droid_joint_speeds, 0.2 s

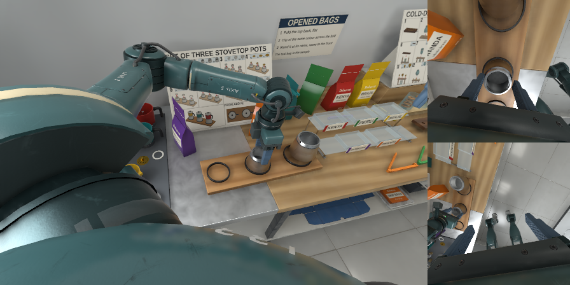R joints 120 17 -98 77 -62 98 -121, 478 -55 376, 0 0 -100, 0 -100 0, 110. L joints 79 49 -92 101 -100 80 13, 462 221 85, 2 -1 -100, -65 -76 0, 61. Torso joints 390. Base. Head 45 47. Camera 86 56 537, 48 48 -73, 71 -71 0

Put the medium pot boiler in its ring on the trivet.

[0.00, 0.00, 0.00, 0.00, 0.00, 0.00, 0.00, 0.00, 0.00, 0.00, 0.00, 0.00, 0.00, 0.00, 0.00, 0.39, 0.000, 0.000, 0.000, 0.00, 0.00, 0.00]
